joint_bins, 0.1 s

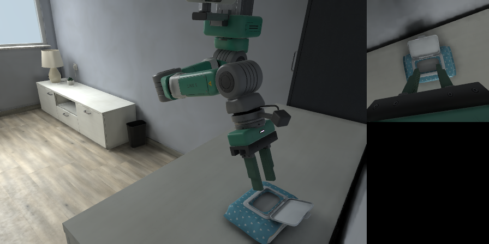R joints 8 82 -73 85 84 -82 -8, 488 394 946, 5 42 -91, 99 -11 0, 41. Torso joints 20. Base. Camera 938 536 1260, -71 -59 -39, -65 76 3

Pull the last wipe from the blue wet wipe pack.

127 125 127 127 126 130 127 96 128 128 128 128
